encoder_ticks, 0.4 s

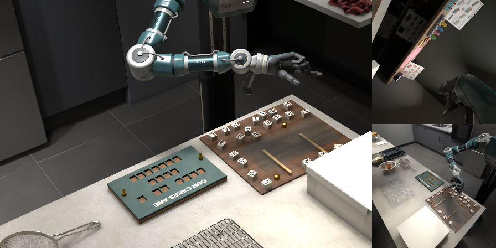R joints 53 41 -75 115 18 -11 -54, 537 91 293, 90 43 -2, -43 89 -16, 72, tips 15 -12 123, 15 106 124, 6 44 74, -10 40 67, -21 39 60. Torso joints 888. Base. Camera 1990 -693 1268, -80 21 -57, 30 95 -7
2648,2519,1192,3360,2253,1924,1435,72,15,-12,123,15,106,124,6,44,74,-10,40,67,-21,39,60,888,0,0,2048

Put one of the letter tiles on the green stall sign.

2618,2450,1260,3364,2506,1604,1528,72,15,-12,123,15,106,124,6,43,75,-10,40,67,-21,39,61,888,0,0,2048
